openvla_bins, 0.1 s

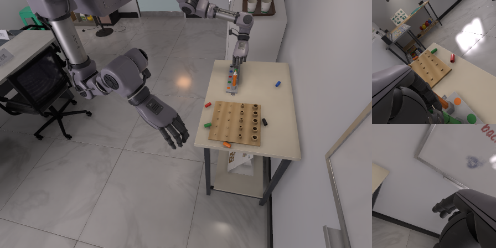R -54 20 630, 10 63 77, 87 33 -38, 96, tips 15 -12 123, 26 105 124, 5 106 125, -16 106 122, -40 102 103. L 295 -345 1171, 11 63 77, 36 -75 56, 5, tips 15 -37 124, 21 -56 125, 5 -57 125, -12 -42 56, -28 -39 51. Base. Camera 849, -10 -63 -77

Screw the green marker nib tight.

128 128 128 128 128 128 255 128 128 128 128 128 128 128 128 128 128 128 128 128 128 128 128 129 128 133 156 164 0 128 128 128 128 128 128 128 128 128 128 128 128 128 128 128 128 128 128
